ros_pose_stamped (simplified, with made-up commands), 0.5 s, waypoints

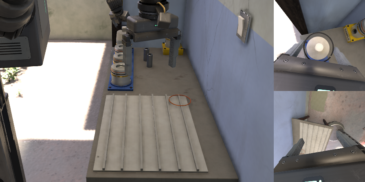R 416 -403 409, 0 0 -100, -97 -26 0, 110. L 515 744 174, 34 47 -82, 81 -59 0, 100. Base. Camera 257 -1056 700, 17 86 -47, 98 -18 2
right_pose: {position: {x: 0.4162, y: -0.4030, z: 0.4089}, orientation: {x: 0.794, y: -0.608, z: 0.001, w: 0.000}}
right_gripper: {position: 0.1100}
left_pose: {position: {x: 0.5150, y: 0.7436, z: 0.1739}, orientation: {x: -0.851, y: -0.430, z: -0.269, w: 0.137}}
left_gripper: {position: 0.1001}
base: {forward: 0.0000, left: 0.0000, turn_left: 0.000}

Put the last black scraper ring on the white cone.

right_pose: {position: {x: 0.4165, y: -0.4029, z: 0.4088}, orientation: {x: 0.794, y: -0.608, z: 0.001, w: 0.001}}
left_pose: {position: {x: 0.5140, y: 0.7436, z: 0.1514}, orientation: {x: -0.851, y: -0.430, z: -0.269, w: 0.137}}
left_gripper: {position: 0.0992}
